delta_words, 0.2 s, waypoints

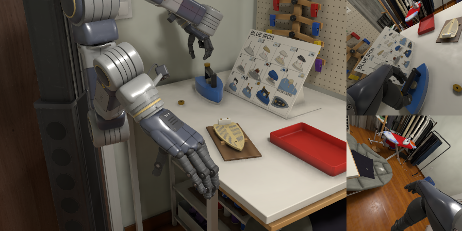R 4 401 618, 0 100 0, 88 0 -48, 96, tips 15 -12 123, 21 106 124, 4 106 125, -13 107 122, -28 104 102. L 93 448 1620, 0 100 -1, -92 0 39, 37, tips 15 -21 124, 24 -73 125, 6 -73 126, -10 -40 66, -21 -38 59. Base. Camera 1441, -2 41 91, 100 4 0

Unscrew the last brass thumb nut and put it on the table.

R right 0 tipaway 0 L right 19 away 23 cw 9 open 1t500500500i500500500m500500500r500500500l500500500
